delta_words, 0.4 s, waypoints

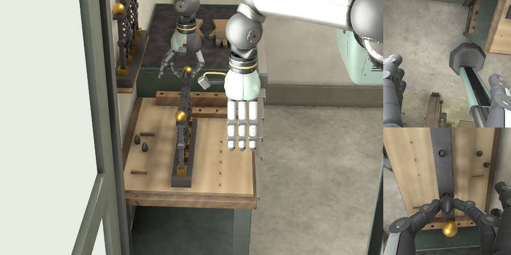R -25 901 1786, -2 100 0, -100 -2 6, 14, tips 0 -17 144, 23 78 145, 0 15 146, -23 78 145. L 106 757 1237, 0 100 0, 3 0 100, 126, tips 0 76 145, 23 -74 147, 0 -74 147, -23 -74 147. Base. Camera 2025, 0 52 85, 100 1 0

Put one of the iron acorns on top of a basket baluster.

R left 1 down 18 near 1 tipleft 1 close 14t500515494i500500500m500477489r500501500 L right 0 tipaway 0 B500500500
